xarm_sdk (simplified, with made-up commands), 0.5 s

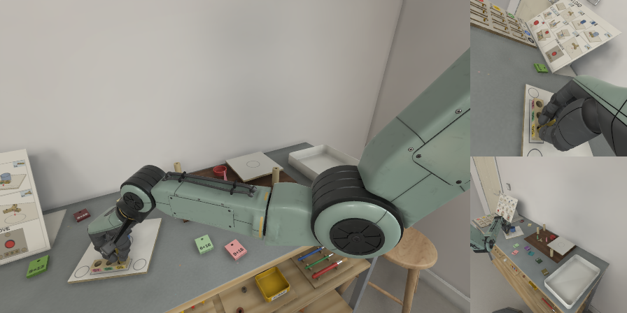R 533 506 50, 6 4 -100, 71 70 7, 0, tips 20 47 148, 31 66 149, 8 64 149, -13 50 74. Base. Camera 77 376 500, 81 -36 -46, -43 -90 -5
arm.set_servo_cartesian([532.6, 506.3, 50.3, 176.1, 0.7, 134.6])
arm.set_gripper_position(0)
arm.move_thumb(19.5, 46.7, 148.2)
arm.move_index(30.8, 65.8, 149.5)
arm.move_middle(8.5, 64.1, 149.1)
arm.move_ring(-13.4, 49.5, 74.3)
base.move(0.0, 0.0, 0.0)

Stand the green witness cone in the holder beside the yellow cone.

arm.set_servo_cartesian([532.6, 506.4, 59.2, 176.1, 0.7, 134.6])
arm.set_gripper_position(51)
arm.move_thumb(19.5, 43.7, 148.2)
arm.move_index(30.9, 68.8, 149.9)
arm.move_middle(8.5, 69.0, 149.3)
arm.move_ring(-13.4, 48.5, 78.3)
